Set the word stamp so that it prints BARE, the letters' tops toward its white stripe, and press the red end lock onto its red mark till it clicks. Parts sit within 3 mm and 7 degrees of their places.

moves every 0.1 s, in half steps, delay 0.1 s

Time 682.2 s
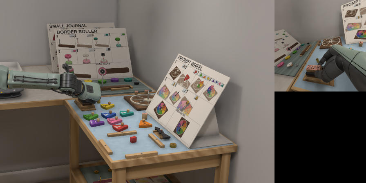C517 R452658744474561574594501533009t520535648i522574650m508554576r487552567e356611675

Rt501500500i500501500
Rt501499500i500501500
Rt501497500i500503500
Rt500497500
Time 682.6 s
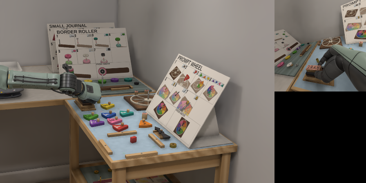C517 R452658744474561574594501533012t521534648i522575650m508554576r487552567e356611674

Ri499504500m500500502r500499502
Rt499500500m500499507r500498506
Ri499502500m500500507r500499507
Rm500501505r500499507
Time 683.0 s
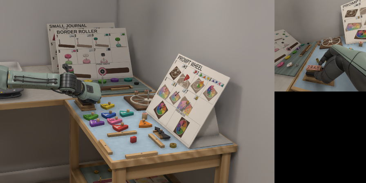C517 R452658744474561574594501533015t520532648i521580650m508553582r487550572e356611675

Rt499500500m500501504r500499506
Rr500499505
Rm500500503
R500490500t500497500i499503500m500500502
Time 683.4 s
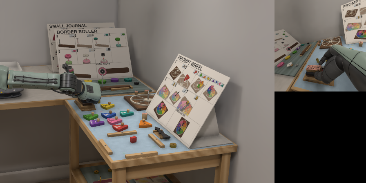C517 R452658744474561574594501533015t519532648i521580650m508554586r487549579e356611675

R500470500m500500502
R509460482492498498500m500499502
R527462450481496494500
R542470427474494490500m500499501
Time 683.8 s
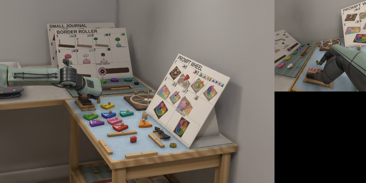C517 R455651739474567570594501534019t519529648i520583650m508553589r487549579e357610674

R548482422468492488500m500499501
R545494426466492488500
R541496431466492488500
R538498436465492485500
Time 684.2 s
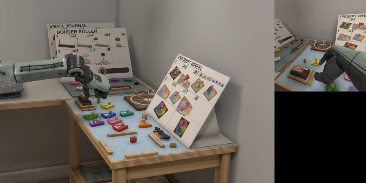C517 R465649722478583551592501539019t519529648i520583650m508552590r487549579e365610674

R535500439465492485500
R534500441465492485500
R533500443465492484500
R531500444467492484500
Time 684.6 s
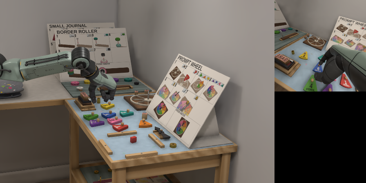C517 R473650708487596526590501544019t519529648i520583650m508552590r487549579e370609674

R528500446467492484500
R528502448468492482500
R530502448468492482500
R530502446468492482500
